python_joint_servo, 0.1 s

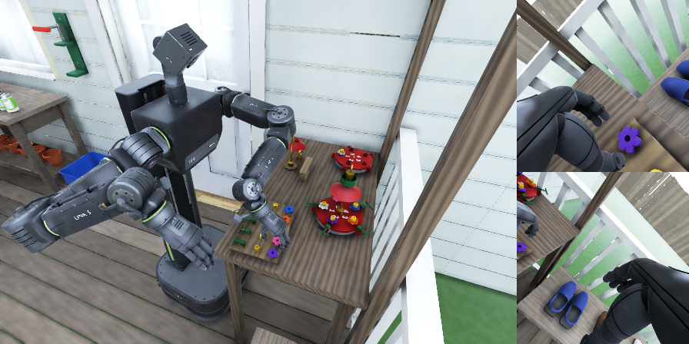R joints 140 98 -113 125 88 -81 19, 402 -381 248, 0 0 -100, 99 17 0, 81, tips 13 -10 103, 18 89 104, 3 90 105, -11 90 102, -24 88 86. L joints 93 -6 -108 87 55 -77 103, 496 -143 63, 2 0 -100, -100 0 -2, 44, tips 13 -11 104, 20 -67 106, 5 -68 105, -8 -34 55, -18 -32 50. Torso joints 677. Base. Camera 711 -630 774, -38 68 -62, 88 48 0
right.servo_j([2.452, 1.709, -1.979, 2.187, 1.537, -1.408, 0.340])
right.gripper.move(0.081)
right.move_thumb(0.013, -0.010, 0.103)
right.move_index(0.018, 0.089, 0.104)
right.move_middle(0.003, 0.090, 0.105)
right.move_ring(-0.011, 0.090, 0.102)
right.move_little(-0.024, 0.088, 0.086)
left.servo_j([1.625, -0.106, -1.876, 1.516, 0.953, -1.352, 1.795])
left.gripper.move(0.044)
left.move_thumb(0.013, -0.011, 0.104)
left.move_index(0.020, -0.067, 0.106)
left.move_middle(0.005, -0.068, 0.105)
left.move_ring(-0.008, -0.034, 0.055)
left.move_little(-0.018, -0.032, 0.050)
torso.move(0.677)
base.move(0.000, 0.000, 0.000)

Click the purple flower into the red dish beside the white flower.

right.servo_j([2.455, 1.706, -1.976, 2.186, 1.542, -1.412, 0.341])
left.servo_j([1.586, -0.129, -1.848, 1.480, 0.920, -1.376, 1.782])
left.move_ring(-0.008, -0.034, 0.054)
left.move_little(-0.018, -0.033, 0.050)
torso.move(0.675)
